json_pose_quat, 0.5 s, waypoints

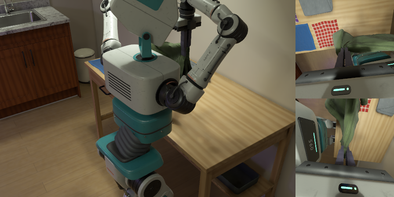R 298 0 1218, 0 0 -100, 100 -8 0, 8. L 315 213 1213, 0 0 -100, -9 -100 0, 4. Base. Camera -613 -928 1771, 51 68 -53, 79 -61 -2
{"right": {"position": [0.298, 0.000, 1.218], "rotation": [0.001, 0.736, 0.677, 0.002], "gripper": 0.008}, "left": {"position": [0.315, 0.213, 1.213], "rotation": [0.002, 0.999, -0.043, 0.001], "gripper": 0.004}, "base": [0.000, 0.000, 0.000]}

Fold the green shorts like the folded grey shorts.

{"right": {"position": [0.315, -0.019, 1.182], "rotation": [-0.011, 0.736, 0.677, -0.005], "gripper": 0.005}, "left": {"position": [0.332, 0.195, 1.180], "rotation": [0.000, 0.999, -0.043, 0.003], "gripper": 0.000}}
